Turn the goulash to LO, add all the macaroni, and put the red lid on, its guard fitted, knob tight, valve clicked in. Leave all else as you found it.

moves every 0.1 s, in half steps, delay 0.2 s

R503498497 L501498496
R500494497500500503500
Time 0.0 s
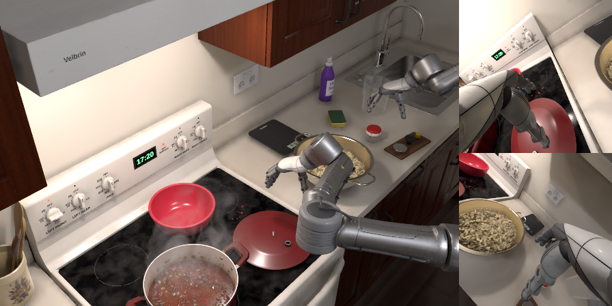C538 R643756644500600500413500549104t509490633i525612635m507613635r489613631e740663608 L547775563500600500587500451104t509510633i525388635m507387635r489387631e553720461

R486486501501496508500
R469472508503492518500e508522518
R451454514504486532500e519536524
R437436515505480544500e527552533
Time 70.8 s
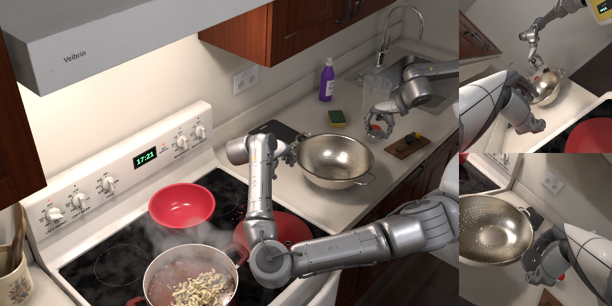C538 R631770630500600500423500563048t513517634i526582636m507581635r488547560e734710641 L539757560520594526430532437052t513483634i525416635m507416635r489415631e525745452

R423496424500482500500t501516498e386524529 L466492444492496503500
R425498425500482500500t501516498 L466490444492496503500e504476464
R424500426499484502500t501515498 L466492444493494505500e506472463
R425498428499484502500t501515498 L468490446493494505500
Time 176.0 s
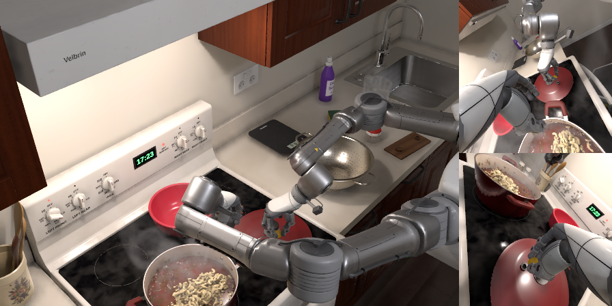C538 R536794529500600500400500503010t516534634i525558635m507563636r489547560e614724597 L498755496500600500459500409056t513485634i526413635m507413635r489457571e543700413

Rt497518494
R504498501t497518494
R506498502t497518494i499493498
Rt496518494m499487493
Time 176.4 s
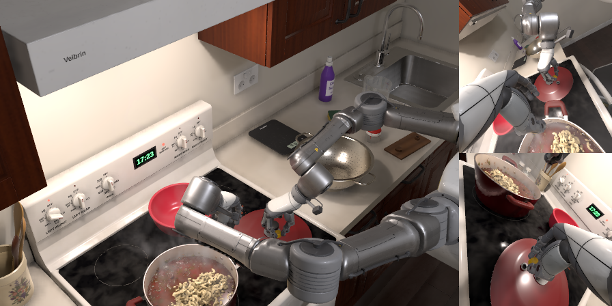C538 R536794529500600500400500503010t516534634i525558634m507563636r489547560e614724597 L498755496500600500459500409056t513485634i526413635m507413635r489457571e543700413

Rt496518494
Rt496518494
Rt496518494
R501506498t496518494
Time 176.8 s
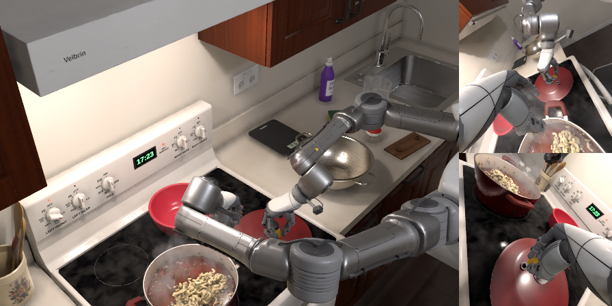C538 R536794530500600500400500503010t516534634i526557635m506563635r489547560e614724597 L498755496500600500459500409056t513485634i526413635m507413635r489457571e543700413

R498520499t496518494
R497530500t496518494
R500534500t496518494
R503524500t496518494
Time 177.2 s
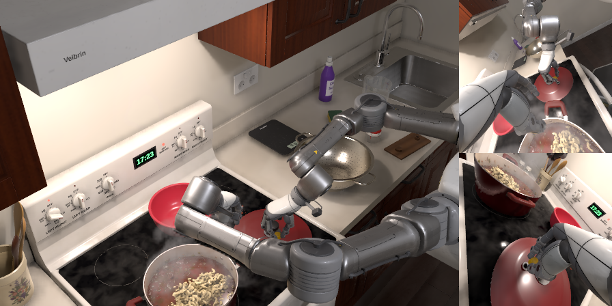C538 R535799530500600500400500503010t516534634i526557635m506563635r489547560e614727596 L498755496500600500459500409056t513485634i526413635m507413635r489457571e543700413

R503508500t496518494
R503500500t496518494
Rt496518494
Rt496518494
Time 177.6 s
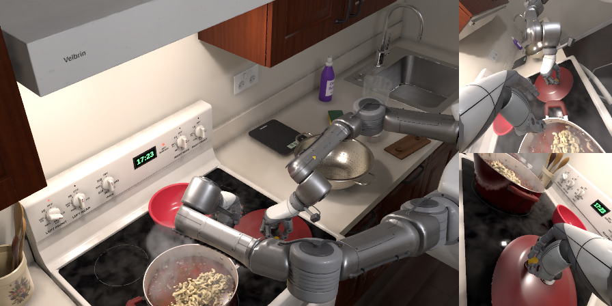C538 R535801529500600500400500503010t516534634i526557635m506563635r489547560e614729596 L498755496500600500459500409056t513485634i526413635m507413635r489457571e543700413

Rt495518494
Rt495518494
Rt495518494
Rt495518494
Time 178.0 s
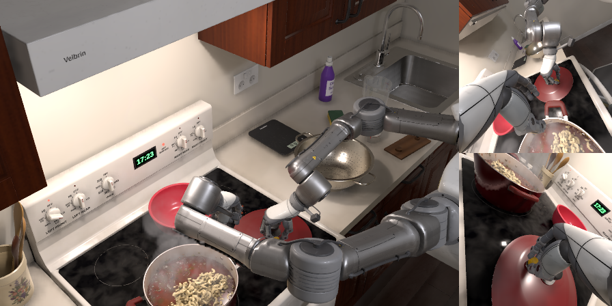C538 R535801529500600500400500503010t516534634i526557635m506563635r489547560e614729596 L498755496500600500459500409056t513485634i526413635m507413635r489457571e543700413

R503500500t496521493i497492497m500485493
R503506500t496522492m500485492
R504510501t496523492m499485492
R504512501t496523492
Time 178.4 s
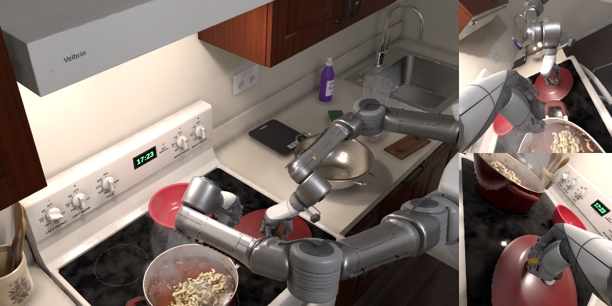C538 R535802529500600500400500503010t516534634i526557635m508563635r489547560e614729596 L498755496500600500459500409056t513485634i526413635m507413635r489457571e543700413

R504514501t497526490i497490496m498484492
R504514501t497530488i497488495m499482491
R503516503t498533486i497487494m499481490
R503516503t498532486
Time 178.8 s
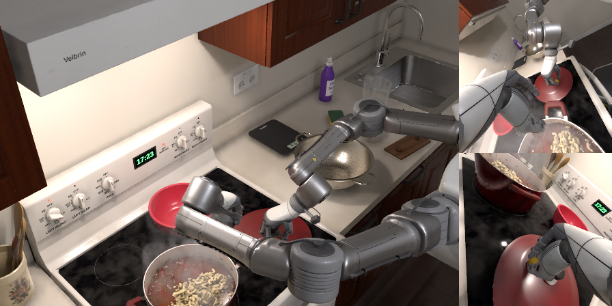C538 R535803529500600500400500503010t516534634i525557635m508563635r489547560e614730595 L498755496500600500459500409056t513485634i526413635m507413635r489457571e543700413

R504518501t498533486m497482491
R504518501t498533486m497483491
R504518501t504534485i496486493m497483492
Rt504534486
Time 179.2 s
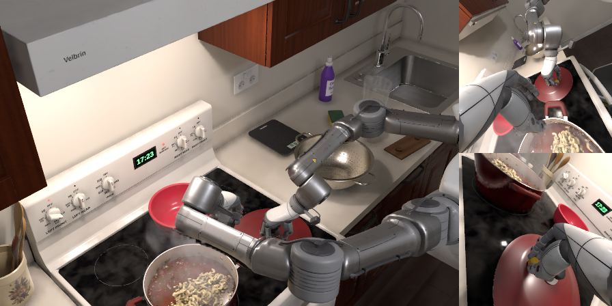C538 R535804529500600500400500503009t516534634i526556634m508563634r489547560e613731595 L498755496500600500459500409056t513485634i526413635m507413635r489457571e543700413

R504516501t504534486
R503516503t504534486
Rt504534486i497487494
Rt504534486
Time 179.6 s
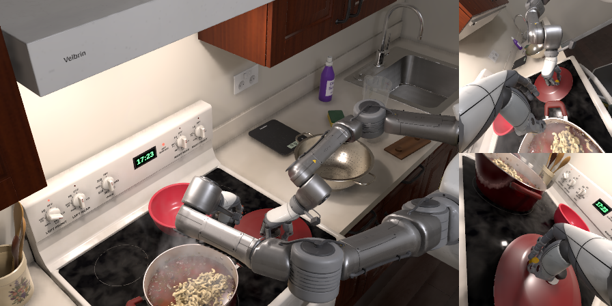C538 R535804529500600500400500503008t516534634i525556634m504562634r489547560e614731595 L498755496500600500459500409056t513485634i526413635m507413635r489457571e543700413

Rt504534486
R503512503t504534486
R503504503t504534486
R503502503t504534486
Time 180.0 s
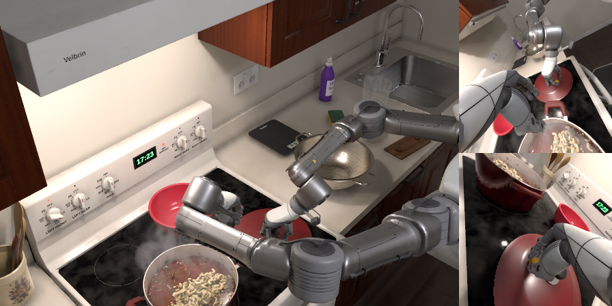C538 R535804529500600500400500503008t516534634i525556634m504562634r489547560e614731595 L498755496500600500459500409056t513485634i526413635m507413635r489457571e543700413

Rt504533486
Rt504533486
Rt504533486
Rt504533486
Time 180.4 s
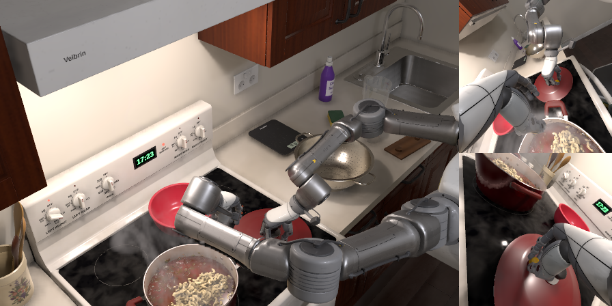C538 R535804529500600500400500503008t516535634i525556634m504562634r489547560e614731595 L498755496500600500459500409056t513485634i526413635m507413635r489457571e543700413

Rt504533486
Rt504533486
Rt504533486
Rt504533486
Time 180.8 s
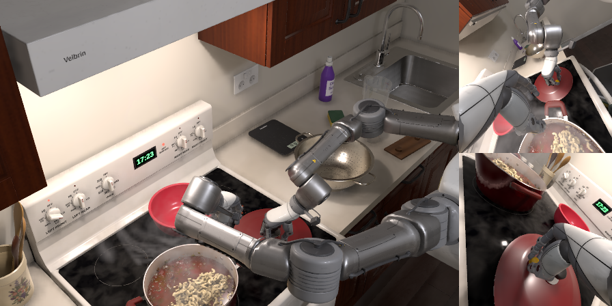C538 R535804529500600500400500503008t516535634i525556634m504562634r489547560e614731595 L498755496500600500459500409056t513485634i526413635m507413635r489457571e543700413

R503500503t504533486
R503496503t504533486
R503494503t504533486
Rt504533486
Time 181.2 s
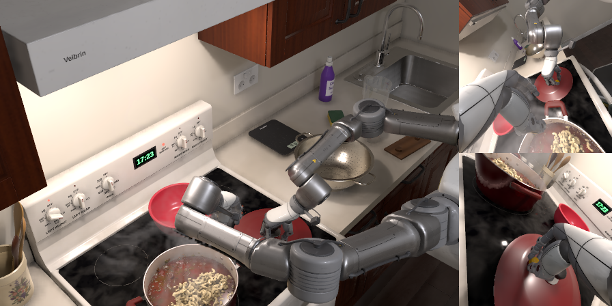C538 R535804529500600500400500503008t516535634i526556634m504563635r489547560e614730595 L498755496500600500459500409056t513485634i526413635m507413635r489457571e543700413

Rt504533486
Rt504533486
Rt504533486
Rt504532486
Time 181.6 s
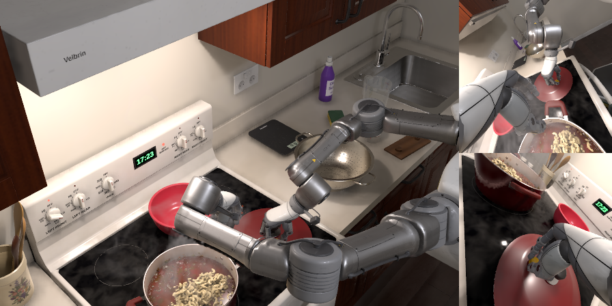C538 R535804529500600500400500503008t516535634i526556634m504563635r489547560e614730596 L498755496500600500459500409056t513485634i526413635m507413635r489457571e543700413

Rt504532486m502482491
Rt504532486
Rt504533486i496486493
Rt504533486
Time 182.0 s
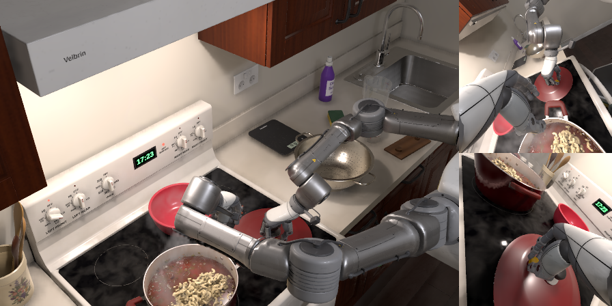C538 R535804530500600500400500503009t516535634i526557634m507564635r489547560e614730596 L498755496500600500459500409056t513485634i526413635m507413635r489457571e543700413

Rt502519494i498492497m498489495
Rt500502500i501499500m499499500
Rt500500499i501500500m500501500
Rt500500499i500501500
